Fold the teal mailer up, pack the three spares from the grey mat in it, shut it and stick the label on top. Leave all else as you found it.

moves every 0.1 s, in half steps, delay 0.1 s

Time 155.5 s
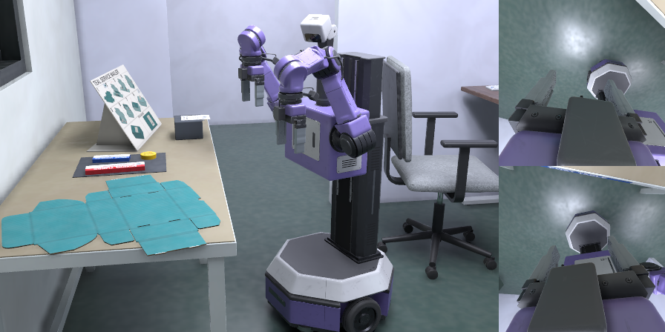C518 R502602733500600500456500590094e503568814 L528616639500600500456500590094e561565716

hold
R500496500 L500496500
R500488500e500488500 L500488500e500488500
R500476500e500476500 L500476500e500476500
R500462500e498460501 L500462500e500460500
R501450502e500450500 L501450502e500452500
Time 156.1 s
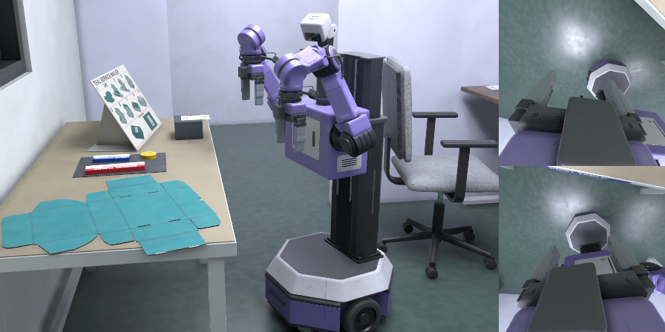C518 R502600733500600500456500590094e503566814 L528614639500600500456500590094e561563716

R500438500e504444499 L500438500e502446499
R500434500e506442498 L500434500e503444498
R500438500e503444498 L500438500e503444498
R500444500e502446499 L500442500e502446499
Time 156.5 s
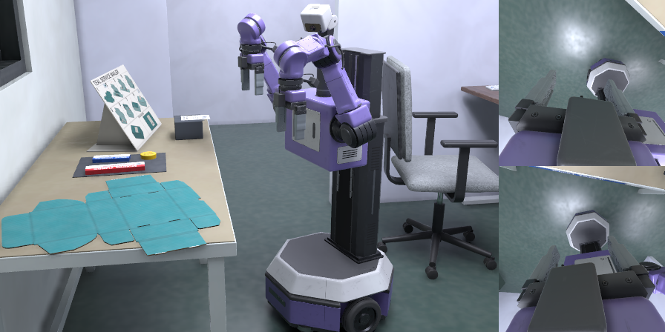C518 R502590733500600500456500590094e503558814 L528604639500600500456500590094e562555716

R500446500e500446500 L500444500e500446500
R500444500e500446500 L500444500e500446500
R500446500e500446500 L500448500e500446500
R500446500e500446500 L500448500e500446500
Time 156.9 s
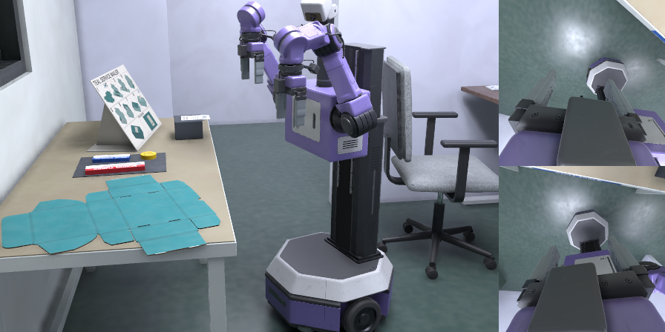C518 R502580733500600500456500590094e503546814 L528593639500600500456500590094e562543716

R500446500e500446500 L500446500e500446500
R500446500e500446500 L500444500e500446500
R500448500e498446501 L500448500e498446501
R500448500e498446501 L501446502e498446501
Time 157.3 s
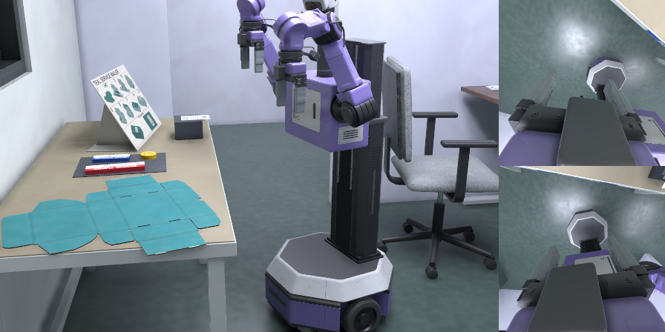C518 R502571733500600500456500590094e503537814 L528584639500600500456500590094e562534716

R500446500e500446500 L500446500e500446500
R500446500e500446500 L500446500e500446500
R501446502e500446500 L500446500e500446500
R501448502e498446501 L500448500e500446500
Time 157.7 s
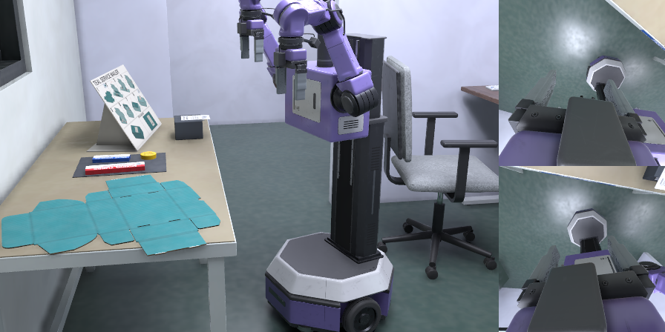C518 R502563733500600500456500590094e503530814 L528577639500600500456500590094e562528716

R500450500e498448501 L500450500e498446501
R500458500e494450502 L500458500e497448502
R500470500e494460502 L500470500e497460502
hold
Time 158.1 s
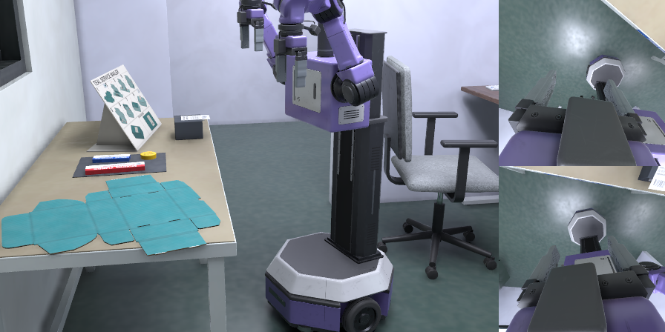C518 R502554733500600500456500590094e503520814 L528567639500600500456500590094e561517716

hold
R500496500
hold
hold
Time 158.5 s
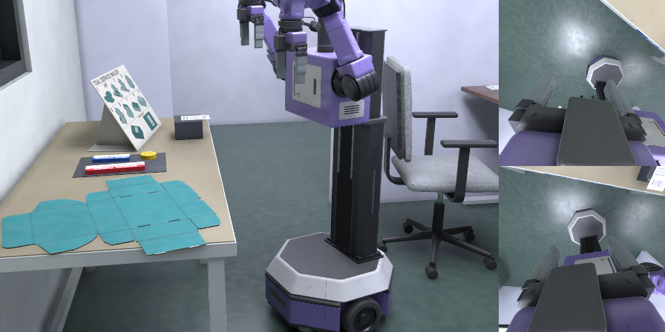C518 R502553733500600500456500590094e503519814 L528567639500600500456500590094e561516716

hold
hold
B500500501
B502500506
R500500500 B504500513
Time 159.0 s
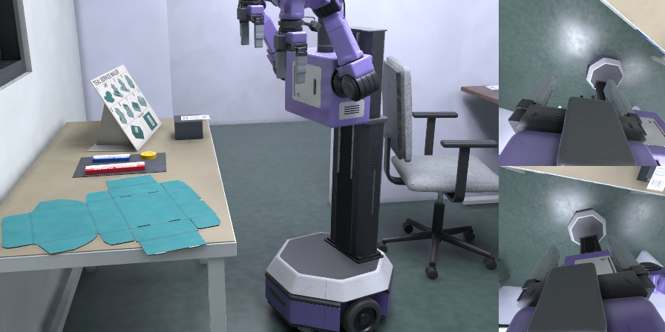C518 R502552733500600500456500590094e503519814 L528566639500600500456500590094e561516716

B507500521
L502500499 B509500527
B511500534
B512500541
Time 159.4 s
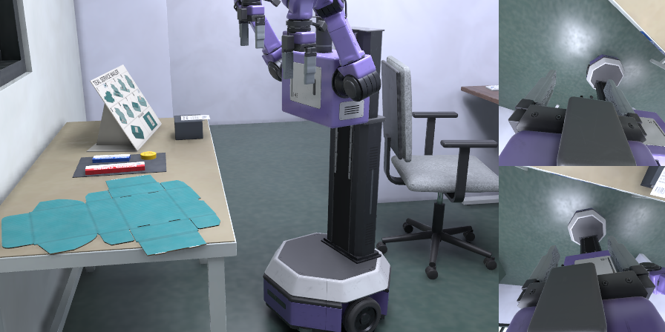C518 R502552727500600500450500587094e498519809 L535566634500600500451500587094e562516714

R502500499 B515501547
L502500499 B517501553
B519501558
B520501562
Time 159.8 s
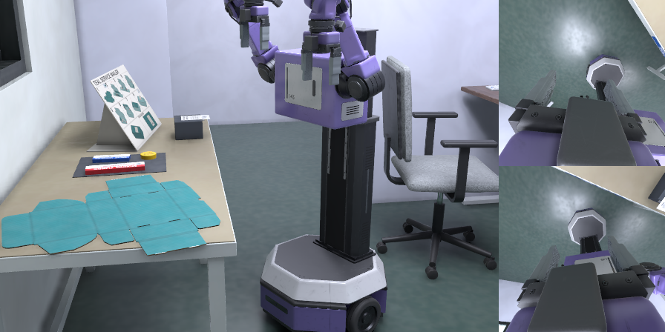C518 R505552711500600500437500578094e487519790 L552566625500600500437500578094e567516708

B522501567
B523502572
R502498499 B524502577
L502500499 B525502580
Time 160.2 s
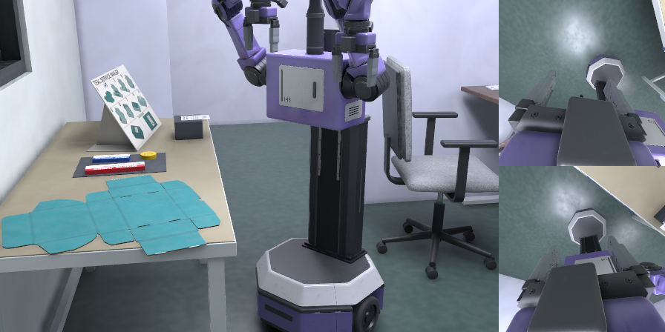C518 R510552694500600500424500565094e480519773 L572566619500600500424500565094e571516703

L503500500 B526502581
B527502584
B528502586
B528503588
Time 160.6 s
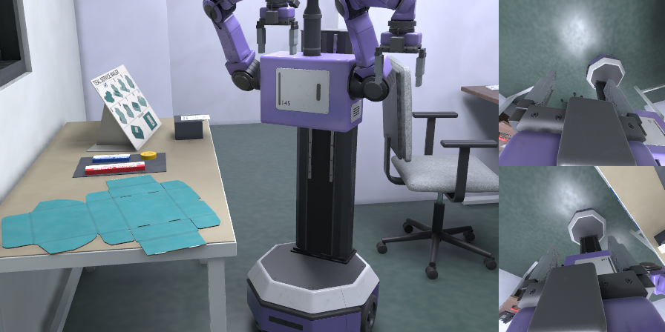C518 R523552674500600500411500545094e475519744 L601566615500600500411500546094e579516697

B528503589
L503500500 B528503588
B529503586
B528503586
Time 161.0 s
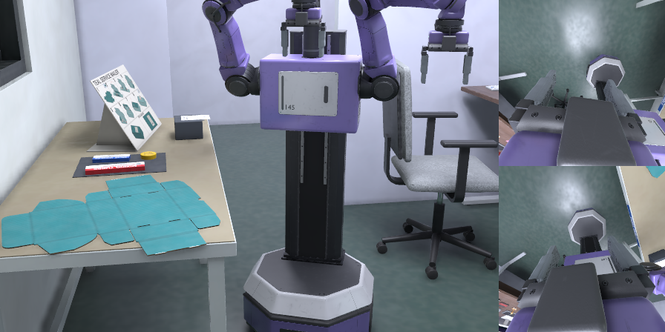C518 R544552654500600500402500518094e479519703 L636566621500600500402500518094e593516693

B527502584
B527502582
B526502580
B525502579
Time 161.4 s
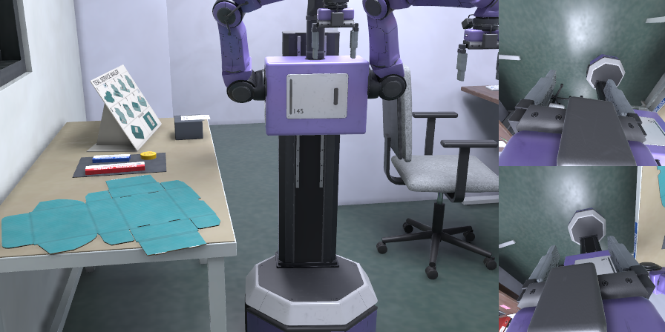C518 R562552644500600500400500497094e486519682 L659566630500600500400500497094e600516692

B523502574
B522502570
B521502565
R498500501 B520502560
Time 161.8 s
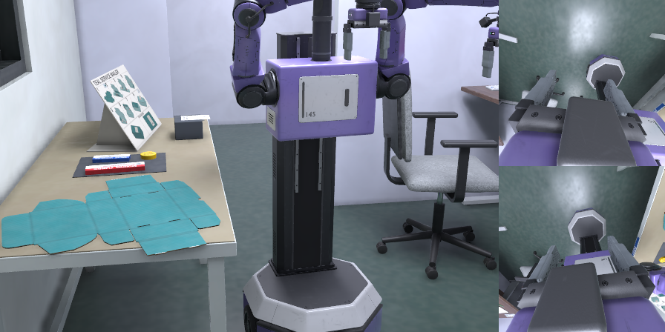C518 R584552638500600500404500473094e505519653 L682566647500600500404500473094e612516693

L499498498 B518502554
B515501548
B513501543
B511501538
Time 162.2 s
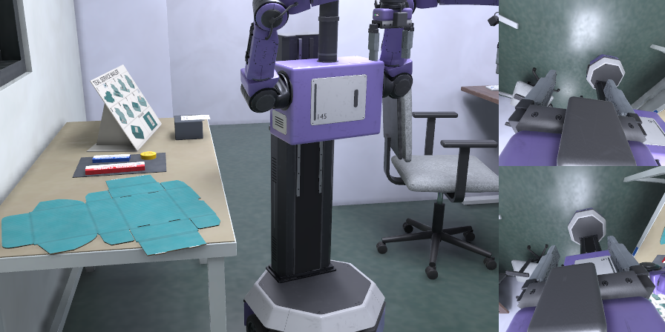C518 R598552636500600500408500460094e517519640 L694566659500600500408500460094e618516695

L498500501 B510501532
L499500498 B508501524
B505501517
R496500498 L498500497 B503501510
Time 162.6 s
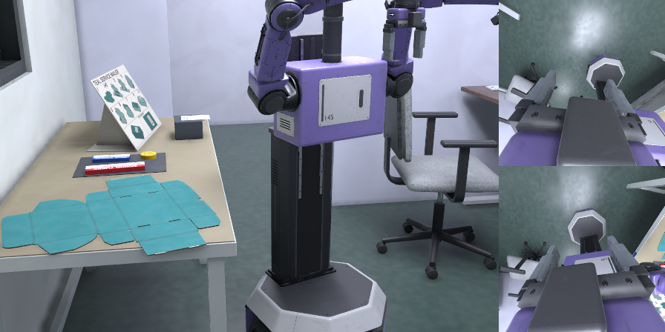C518 R605552636500600500412500453094e523519635 L699566666500600500411500453094e620516696

R496498501 B501501504
B501501497
B502501490
B505501482
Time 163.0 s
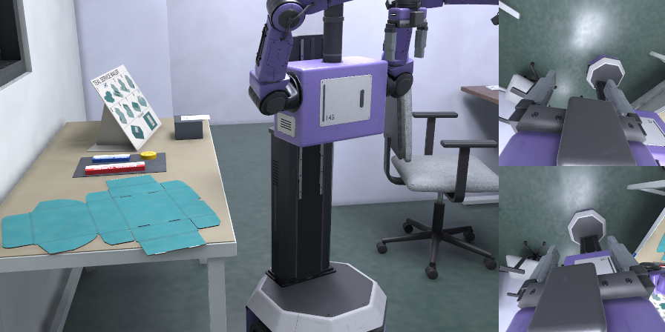C518 R605552636500600500412500453094e524519634 L699566665500600500411500453094e621516696

B507501474
L499500496 B509501466
B511501459
R497500500 B513500453
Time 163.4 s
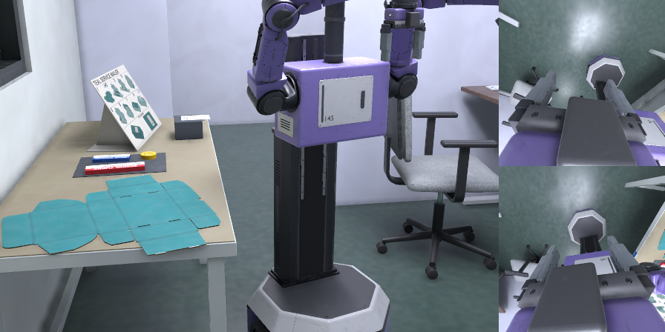C518 R601552630500600500409500460094e521519634 L696566653500600500409500460094e621516690

B514500447
L499500498 B516500441
B518500435
R499500498 L499498498 B519499428
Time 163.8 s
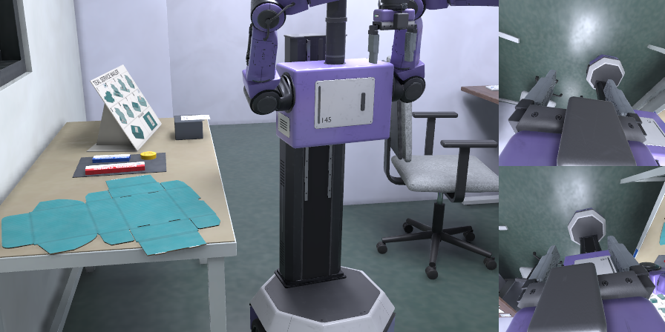C518 R592552620500600500404500473094e513519635 L689566629500600500404500473094e619516677

B520499422
R496500498 B522499418
L497500500 B523499414
B524498409
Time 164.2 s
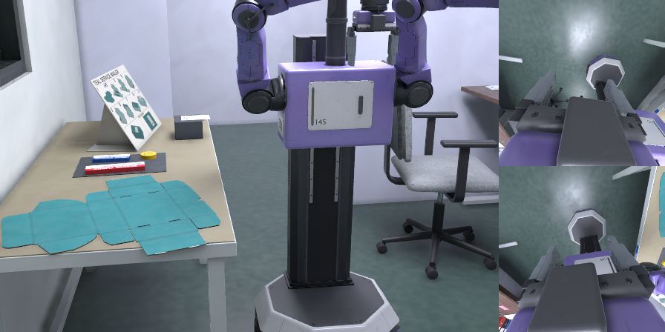C518 R575552607500600500400500493094e502519638 L673566597500600500400500493094e615516659

B524498407
L497498500 B525498405
B526498404
B526497402
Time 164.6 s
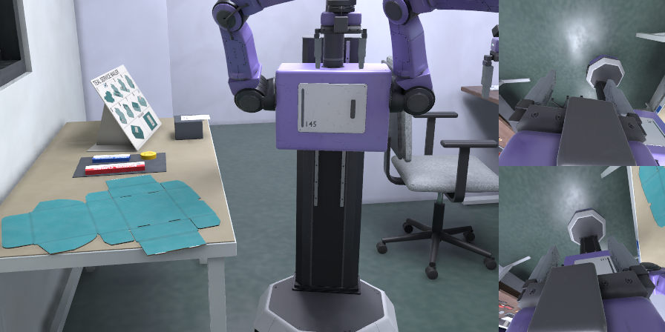C518 R553552597500600500401500517094e489519645 L645566564500600500401500517094e604516638

B526497401
B526497403
B527497405
B526497406
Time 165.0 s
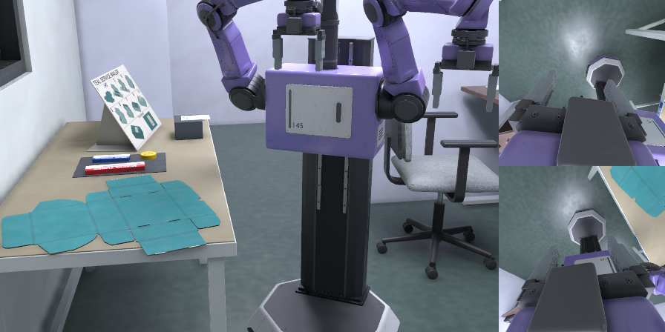C518 R524552593500600500411500545094e475519659 L602566534500600500411500545094e582516616

B525497408
B525497411
B524497414
B523497418
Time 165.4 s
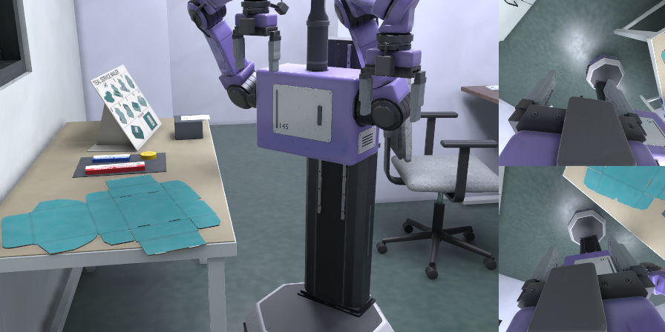C518 R499552597500600500425500566094e468519672 L559566520500600500425500566094e561516604

B522497423
B521498429
B519498434
L503500500 B518498438
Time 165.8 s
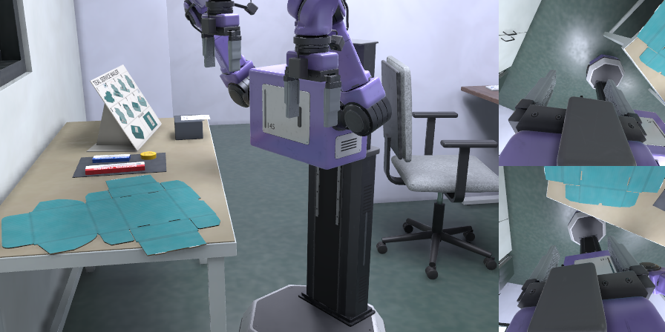C518 R481552603500600500439500579094e466519682 L526566516500600500439500579094e545516599

B517498443
B515498449
R502500499 B513498456
B511498462
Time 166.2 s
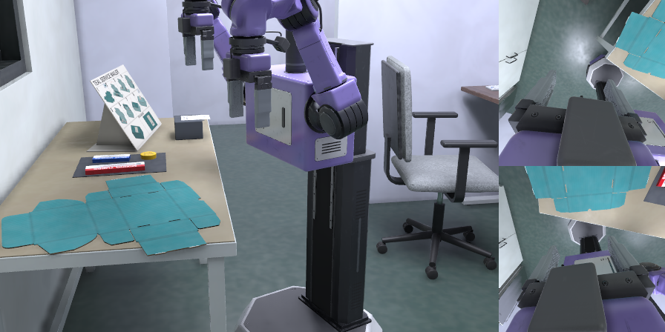C518 R467552612500600500452500588094e464519692 L497566518500600500452500588094e529516597

B510499468
L503500500 B508499474
L503500500 B506499480
B503499486
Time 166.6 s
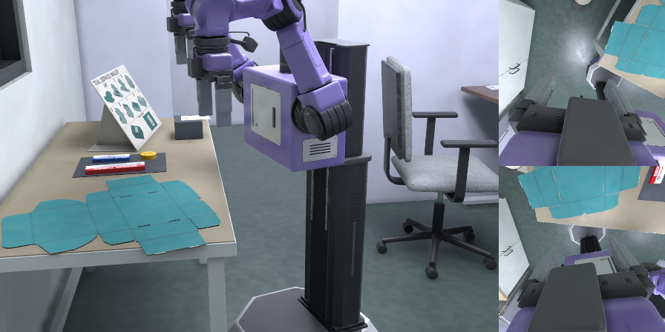C518 R459552617500600500460500592094e464519697 L482566521500600500460500592094e519516597

L504498499 B501499493
hold
hold
R500500497
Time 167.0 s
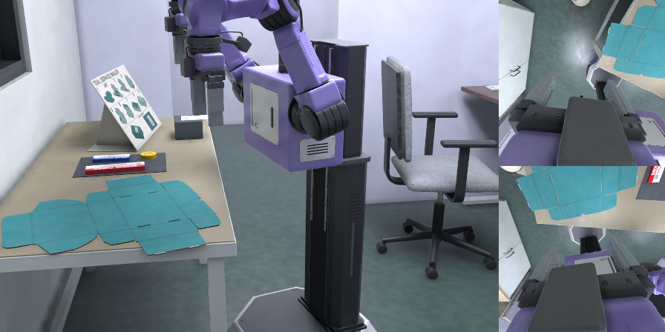C518 R459552618500600500462500592094e465519699 L479566522500600500462500592094e517516597

hold
R500500500
hold
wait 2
B500500500
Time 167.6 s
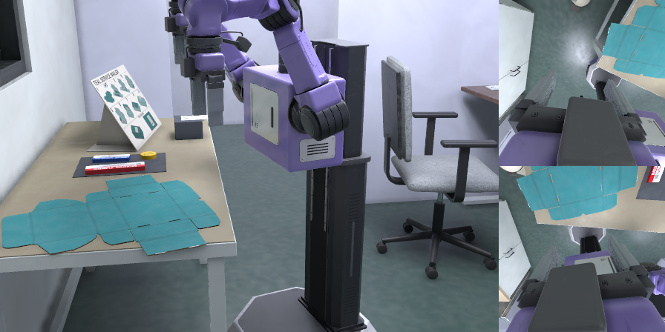C518 R459552618500600500462500592094e465519699 L479566522500600500462500592094e517516597

Re489506498
Re475516496
Re461526494
Re462526493
hold
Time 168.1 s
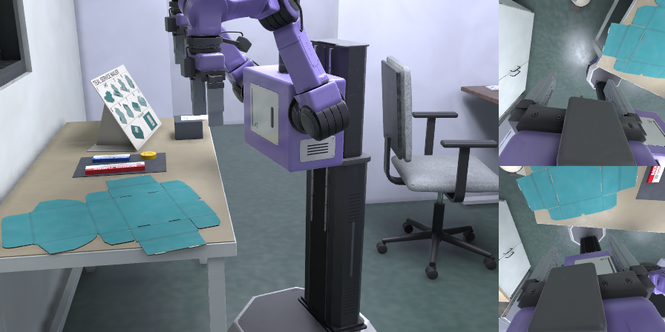C518 R459552618500600500462500592094e462521698 L479566522500600500462500592094e517516597

hold
hold
hold
hold
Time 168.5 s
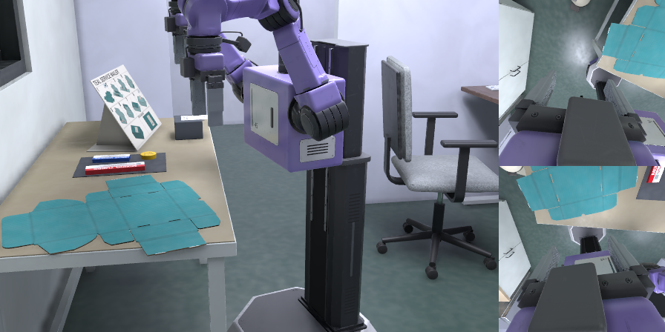C518 R459552618500600500462500592094e459523698 L479566522500600500462500592094e517516597

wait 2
L500508503503500498500
L496526505507500492500e495500486
L494550512512500483500e491502474
L490574520519502476500e487504460
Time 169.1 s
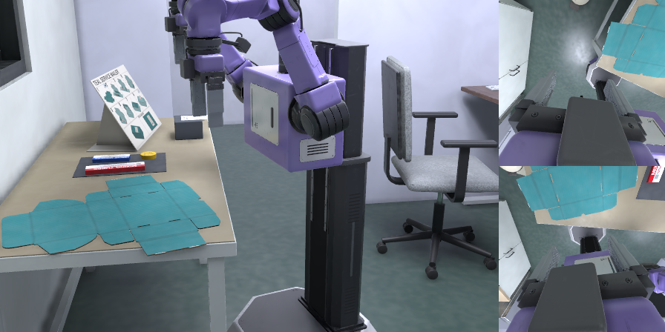C518 R459552618500600500462500592094e459523698 L479567522501600501462499592094e517516596

L489596528523502468500e484510445
L489612538527504460500e480514433
L492622549529508456500e477520420
L493626558528512451500e476526411
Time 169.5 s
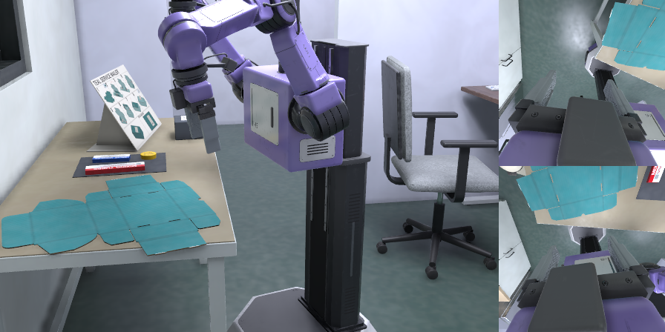C518 R459552618500600500462500592094e459523698 L477582527518597513462494592094e514517588

L496626565527514452500e478536404
L496620571522518453500e479544398
L495612574519520458500e484552395
L491598572515524466500e488560391
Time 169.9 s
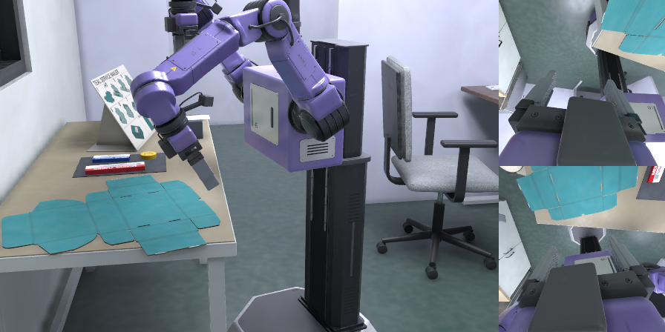C518 R459552618500600500462500592094e459523698 L477603537546585525467490594094e510522573

L486584568511524474500e496566391
L480568560506522485500e504572395
L473552550499516496500e512576399
L466538538495510506500e521576404
